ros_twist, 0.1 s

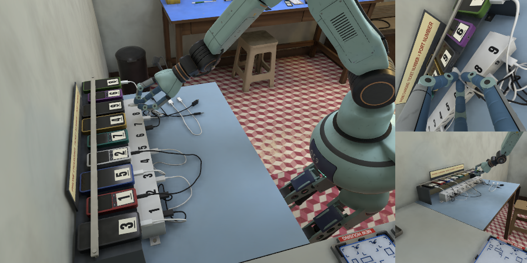R 601 -216 113, 83 -1 -56, -56 -4 -83, 5, tips 0 -15 145, 9 4 147, -7 2 146. Base. Camera 615 573 672, -18 -73 -66, -97 25 0

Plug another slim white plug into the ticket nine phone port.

twist: {linear: {x: 0.000, y: 0.000, z: 0.000}, angular: {x: 0.00, y: 0.00, z: 0.00}}
gripper: {position: 0.000}
thumb: {thumb_x: 0.000, thumb_y: 0.000, thumb_z: 0.000}
index: {index_x: 0.000, index_y: 0.000, index_z: 0.000}
middle: {middle_x: 0.000, middle_y: 0.000, middle_z: 0.000}
cmd_vel: {linear: {x: 0.000, y: 0.000}, angular: {z: 0.00}}
